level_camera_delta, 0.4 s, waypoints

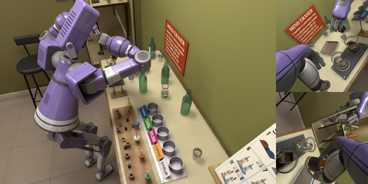R -200 724 1170, 48 85 24, -53 6 85, 34, tips 17 21 124, 21 70 126, 4 70 126, -12 68 121. L -379 685 1358, 0 100 0, -99 0 13, 40, tips 15 -19 125, 24 -74 125, 6 -75 125, -10 -40 66. Base. Camera 956, -3 69 73, 100 4 0

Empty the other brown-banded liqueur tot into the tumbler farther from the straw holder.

R427542556502481506485t501534489i499479494m500488496r500497499 L500500500500500500501t499500500i500500500m500500500r500500500
